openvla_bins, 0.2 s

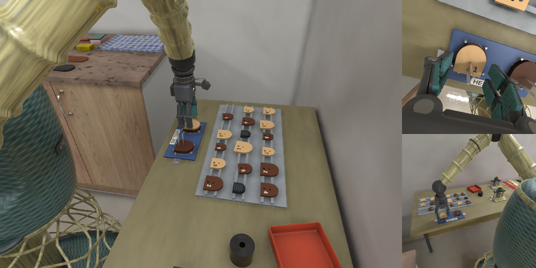R -48 -60 969, 5 80 60, -20 60 -77, 65. Base. Camera 591, -4 -79 -61

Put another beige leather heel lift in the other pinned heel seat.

129 111 113 128 129 129 148 128 128 128
